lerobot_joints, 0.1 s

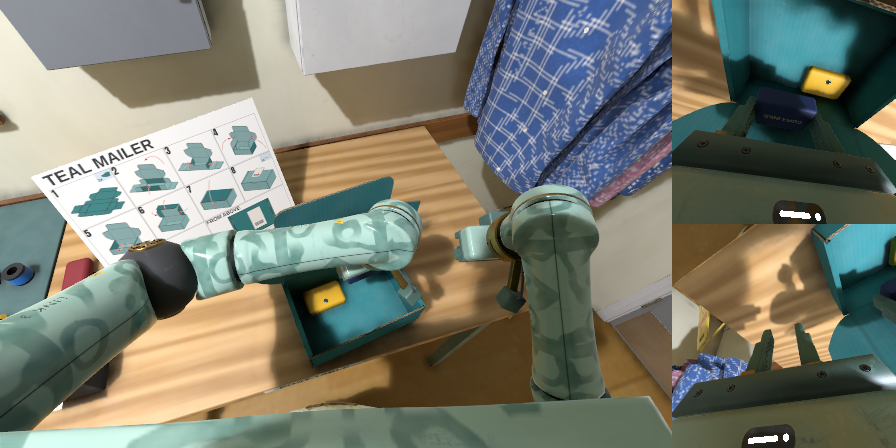R joints 3 10 -2 132 63 -141 62, 377 -258 973, 37 0 -93, -1 100 -1, 31. L joints 54 -2 -83 88 74 -122 146, 390 -64 920, 29 9 -95, -36 93 -2, 69. Torso joints 429. Base. Camera 111 -4 1456, 58 -3 -82, -5 -100 0
{"right_j1.pos": 2.6, "right_j2.pos": 9.7, "right_j3.pos": -1.7, "right_j4.pos": 132.3, "right_j5.pos": 63.2, "right_j6.pos": -140.8, "right_j7.pos": 62.2, "right_grip.pos": 28, "left_j1.pos": 53.6, "left_j2.pos": -1.8, "left_j3.pos": -83.2, "left_j4.pos": 87.5, "left_j5.pos": 74.1, "left_j6.pos": -121.8, "left_j7.pos": 146.1, "left_grip.pos": 63, "t1.pos": 429.3, "forward.pos": 0.0, "left.pos": 0.0, "turn_left.pos": 0.0}

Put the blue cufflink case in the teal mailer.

{"right_j1.pos": 2.6, "right_j2.pos": 9.6, "right_j3.pos": -1.9, "right_j4.pos": 132.5, "right_j5.pos": 63.2, "right_j6.pos": -141.0, "right_j7.pos": 62.4, "right_grip.pos": 28, "left_j1.pos": 54.6, "left_j2.pos": -6.6, "left_j3.pos": -84.1, "left_j4.pos": 80.1, "left_j5.pos": 71.0, "left_j6.pos": -120.1, "left_j7.pos": 143.6, "left_grip.pos": 58, "t1.pos": 429.3, "forward.pos": 0.0, "left.pos": 0.2, "turn_left.pos": 0.0}
